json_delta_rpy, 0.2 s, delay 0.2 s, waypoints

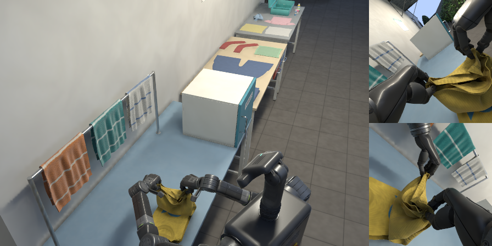R 508 -108 195, 27 -11 -96, 95 17 25, 1, tips 16 44 122, 23 60 126, 6 60 127, -13 50 122, -28 52 109. L 633 -13 195, 17 -30 -94, -42 84 -35, 0, tips 22 -51 120, 21 -64 127, 5 -44 120, -13 -49 122, -27 -51 109. Base. Camera -323 672 1439, 60 -56 -58, -69 -72 -2

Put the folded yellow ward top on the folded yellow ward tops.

{"right": {"position": {"x": -23.9, "y": 45.7, "z": -33.1}, "rotation": {"roll": -1.2, "pitch": -0.8, "yaw": -0.4}, "grip": 0.00, "thumb": {"thumb_x": 4.5, "thumb_y": 35.2, "thumb_z": -22.1}, "index": {"index_x": -3.9, "index_y": -27.5, "index_z": -13.1}, "middle": {"middle_x": -1.7, "middle_y": -17.1, "middle_z": -8.9}, "ring": {"ring_x": 0.1, "ring_y": -0.6, "ring_z": -0.2}, "little": {"little_x": 0.1, "little_y": 0.4, "little_z": 0.0}}, "left": {"position": {"x": -20.3, "y": 40.3, "z": -33.6}, "rotation": {"roll": -1.0, "pitch": -0.5, "yaw": -0.9}, "thumb": {"thumb_x": -0.8, "thumb_y": -28.7, "thumb_z": -19.6}, "index": {"index_x": -2.0, "index_y": 32.3, "index_z": -14.2}, "middle": {"middle_x": -0.3, "middle_y": 0.3, "middle_z": -0.4}, "ring": {"ring_x": 0.0, "ring_y": 0.1, "ring_z": 0.0}, "little": {"little_x": 0.1, "little_y": -0.4, "little_z": 0.0}}, "base": {"forward": 0.0, "left": -0.2, "turn_left": 0.0}}
